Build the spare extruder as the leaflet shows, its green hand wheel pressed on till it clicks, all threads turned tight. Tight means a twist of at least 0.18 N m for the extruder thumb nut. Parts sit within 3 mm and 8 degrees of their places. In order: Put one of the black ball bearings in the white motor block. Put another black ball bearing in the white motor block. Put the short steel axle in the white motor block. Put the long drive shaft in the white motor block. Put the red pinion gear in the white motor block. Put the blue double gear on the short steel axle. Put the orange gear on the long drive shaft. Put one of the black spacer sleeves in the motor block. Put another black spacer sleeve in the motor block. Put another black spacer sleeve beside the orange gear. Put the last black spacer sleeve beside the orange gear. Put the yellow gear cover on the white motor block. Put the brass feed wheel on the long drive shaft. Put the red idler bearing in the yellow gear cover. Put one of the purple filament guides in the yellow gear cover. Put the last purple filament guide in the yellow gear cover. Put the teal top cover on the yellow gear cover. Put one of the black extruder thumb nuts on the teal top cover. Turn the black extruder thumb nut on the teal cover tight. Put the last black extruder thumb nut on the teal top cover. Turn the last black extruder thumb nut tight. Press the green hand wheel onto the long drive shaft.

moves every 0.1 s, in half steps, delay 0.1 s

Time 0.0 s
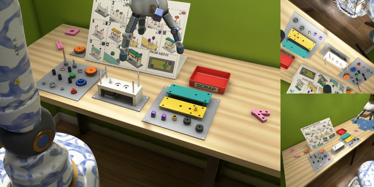C538 R500594418500600499405500531142t500418647i571541647m429541647e440526363

hold
B504500500
B512500500
B523500500
B530500500
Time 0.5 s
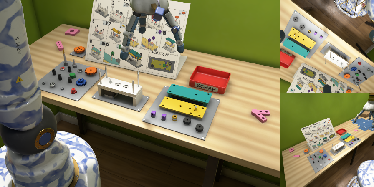C538 R501594420500600499405500531142t500418647i571541647m429541647e441526364

B531500500
B525500500
B514500500
hold
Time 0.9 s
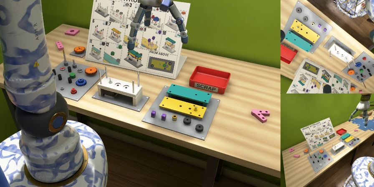C538 R505594432500600499405500531142t500418647i571541647m429541647e444526376

hold
hold
hold
hold
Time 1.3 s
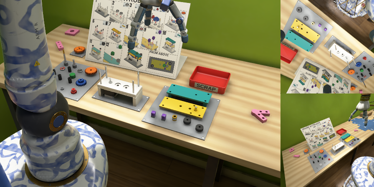C538 R505594432500600499405500531142t500418647i571541647m429541647e445526377

hold
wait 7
R480504509t500501500i499500500m501500500
R458510523t500507500i494497500m506497500
R433522535500498500500t500512500i490494500m510494500
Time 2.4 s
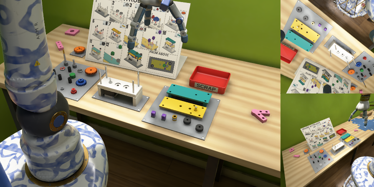C538 R503594432500600499405500531142t500418647i571541647m429541647e444526376

R418538546500494500500t500511500i490494500m510494500
R410550548500494500500t500509499i491495499m509495499
R410556548501494502500t500506500i491495500m509495500
R412560547501494502500t500505500i491494500m509494500
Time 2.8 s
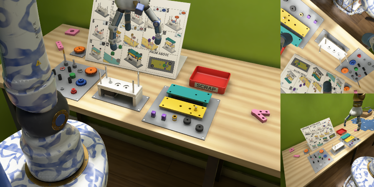C538 R488601441500600499404501528121t500431647i559534647m441534647e442526375

R414564546501494502500t500505500i490494500m510494500
R415566545t500507500i490494500m510494500
R418568546503496501500t500508500i490494500m510494500
R416568547503494501500t500508500i490494500m510494500
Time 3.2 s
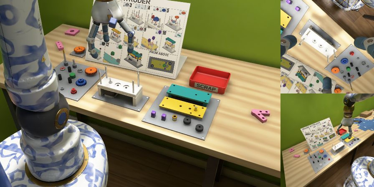C538 R469615450500600499403500525099t500438647i548528647m452528647e442526378

R418568546501494502500t500508500i490494496m510494496
R417570544501494502500t500508500i490494492m510494492
R418570546501494502500t500509500i489494488m511494488
R418570546503494501500t500509498i490494489m510494489
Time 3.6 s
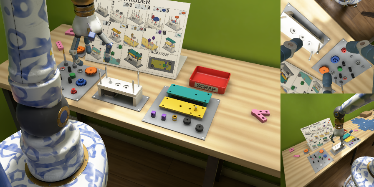C538 R452629460500600499402501521073t500448647i536520644m464520644e444528389

R418568546503496501500t500512493i492496493m508496493
R416568547501496502500t500512490i497498497m503498497
R415568548501494502500t500512488i498499499m502499499
R415568548503494501500t500510493m502499499
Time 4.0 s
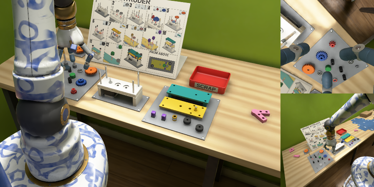C538 R435643469500600499401501517049t500462641i526515633m474515633e444532404

R416564547503494501500t500508499i490495495m510495495
R416562547t500495504i499500500m501500500
R416560547501496502500t500497500
R430556539501496502500t500500496i504502502
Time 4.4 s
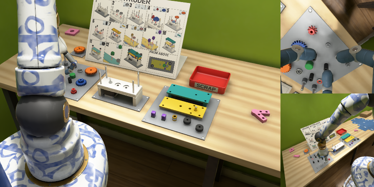C538 R417657478500600499401501513034t500471636i520512630m480512630e439540421

R452548528t500505496
R475538517t500506496i493496496m507496496
R493526509t500511495i484490490m516490490
R501514502t500501500i501501501m499500501
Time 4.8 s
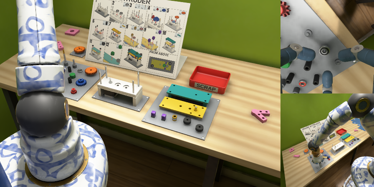C538 R406667484500600499401500512038t500472633i523513632m477514632e433549431

Rt500498501
hold
hold
hold
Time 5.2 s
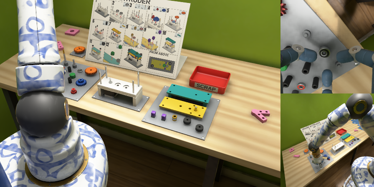C538 R406669484500600500401500512036t500473632i522513632m478513632e433549432

Ri501500500m499501500
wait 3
R503508501t500503501i497498500m503498500
R505518501t500505501i495497500m505497500
R505522501502500499500t500505500
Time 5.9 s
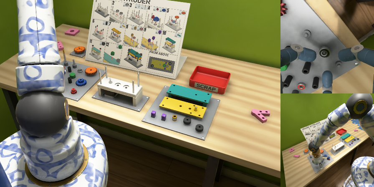C538 R406670484500600500401500512039t500473632i524514633m476514633e433550432

R504522500t500504500i495497500m505497500
R502518499t500503500i495497500m505497500
R503512501t500503500i495497500m505497500
Rt500503500i495497500m505497500
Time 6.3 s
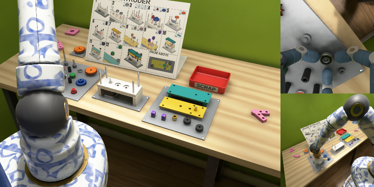C538 R407674484500600500401500511026t500478633i518510633m482510633e432552434

R500502500t500504500i495497500m505497500
R500500500t500504500i495497500m505497500
Rt500500499i499499499m501499499
Rt500503497i494497495m506497495
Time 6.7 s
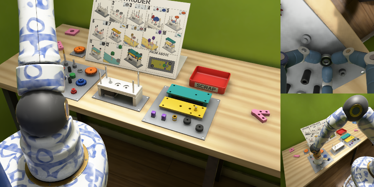C538 R407675485500600500401500511017t500481633i514508634m487508634e432552434

Rt500506495i490494492m510494492
Rt500509494i487493490m513493490
Rm512493492
hold
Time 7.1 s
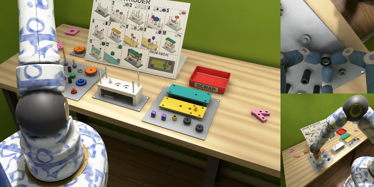C538 R407675485500600500401500511016t500482632i513507632m488507632e432552434

Rm511493492
R500498500
R500486500
R503472498
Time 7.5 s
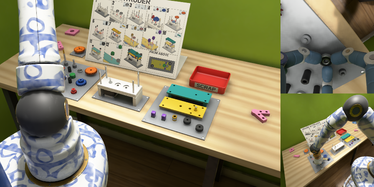C538 R407675485500600500401500511016t500482632i513507632m488507632e432552434

R522458494500506500500
R544450488500514500500
R567444484500522500500
R583444479500528500500
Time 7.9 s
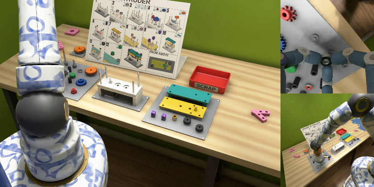C538 R412667484500600501401500516016t500482632i513507632m488507632e435547429

R591446477498532501500
R591448477498532501500
R592448478499530498500
R593448477499530498500
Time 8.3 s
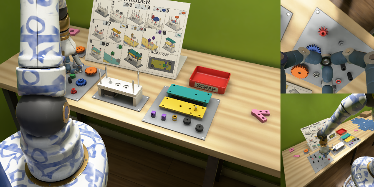C538 R429656479500600501407499537016t500482632i513507632m488507632e443539419

R594450475499532498500
R595454476500532500500
R597462475500530500500
R600472476499530498500
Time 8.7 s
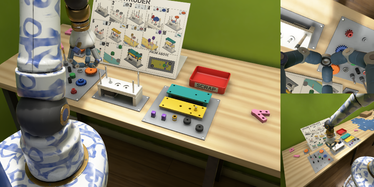C538 R449645474500600501418499557016t500482632i513507632m488507632e447533408

R598496477497532499500
R590522479499530498500
R564550486499524498500
R534562491500518500500
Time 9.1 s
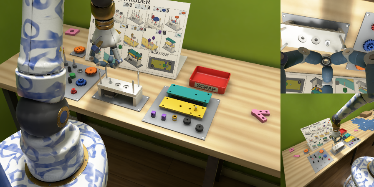C538 R469644470500600501432500573016t500482632i513507632m488507632e452533405

R512558497500510500500
R504546500
R500534500
R498528501
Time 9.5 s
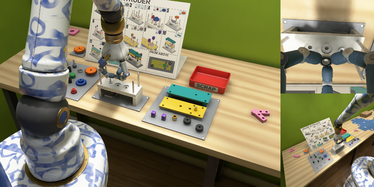C538 R473656468500600500438500579016t500482632i513507632m488507632e455536412

R500520500
R500512500
hold
hold
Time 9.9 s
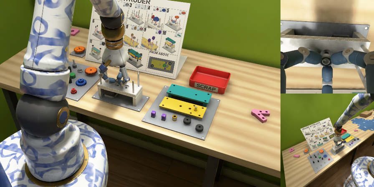C538 R473660468500600500438500579016t500482632i513507632m488507632e456538414

R500500500
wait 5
R500502500
R499506498
R499510498
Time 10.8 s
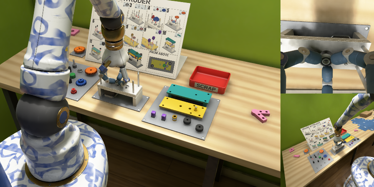C538 R473661468501600500438500579016t500482632i513507632m488507632e456538415

R499510498
R500510500
R500510500
R500508500
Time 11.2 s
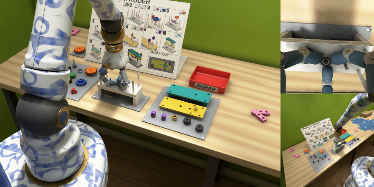C538 R473663468501600500438500579016t500482632i513507632m488507632e457539416

R500500500
hold
hold
hold
hold
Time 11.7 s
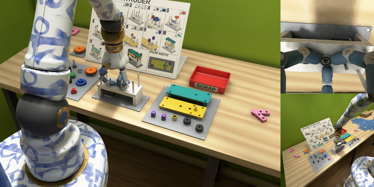C538 R473663468501600500438500579016t500482632i513507632m488507632e457539416

hold
R500504500t500510494i485492488m514491488
R500508500t500517489i477487479m521486479
R500512500t500520485i474485473m525485473
R500516500m525484473
R500520500
R500524500t500521485m526485473
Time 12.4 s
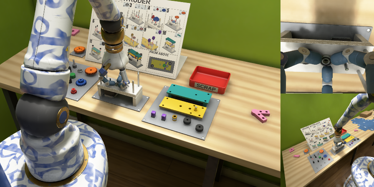C538 R473663468501600501438500579016t500482632i513507631m488507632e457539416

hold
hold
R500514500
R500504500
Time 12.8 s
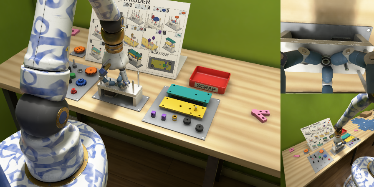C538 R473663468501600501438500579016t500482631i513507631m488507632e457539416

R500502500
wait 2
R500506500t500511493i485491489m515491488
Rt500499500i499500500m501500500
R500508500i501500500m499500500
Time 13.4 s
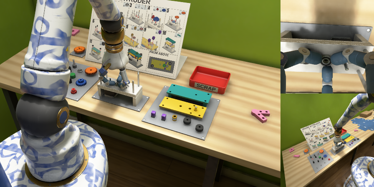C538 R473663468501600500438500579016t500482632i513507632m488507632e457539416

R500506500t500498500i502501500m498501500
R500492500t500497500
R499476498t500496501i503502501m497502501
R499460498t500492501i509505501m491506501
